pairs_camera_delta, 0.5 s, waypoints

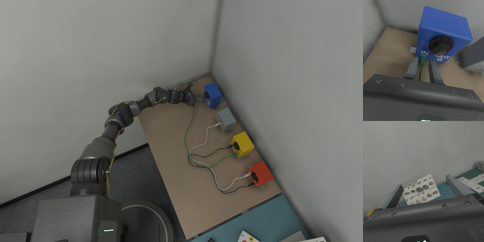R 135 762 400, 98 -16 12, 19 93 -30, 110. L 113 -146 1333, 76 -5 65, 40 82 -41, 28. Base. Camera 1200, -3 -43 -90

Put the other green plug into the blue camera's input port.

R: position x=-1 y=+0 z=+0 rotation rx=+0.0 ry=+0.0 rz=+0.0 | L: position x=-63 y=-7 z=-75 rotation rx=+0.0 ry=+0.0 rz=+0.1 | base forward=+0 left=+0 turn_left=+0.0
